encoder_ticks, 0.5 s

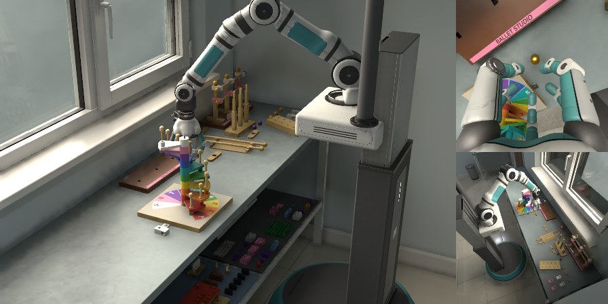R joints -21 48 95 1 37 -163, 585 207 846, -1 0 -100, -100 -7 1, 54, tips 0 -35 146, 33 -11 146, 20 28 147, -20 28 146, -33 -10 146. Torso joints 725. Base. Camera -553 2126 1865, 41 -81 -41, -89 -45 0
1806,2596,3126,2054,2474,193,54,0,-35,146,33,-11,146,20,28,147,-20,28,146,-33,-10,146,725,0,0,2048

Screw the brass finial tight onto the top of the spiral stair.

1817,2680,3104,2055,2407,186,53,0,-35,146,33,-11,146,20,27,147,-20,29,146,-33,-11,146,725,0,0,2048
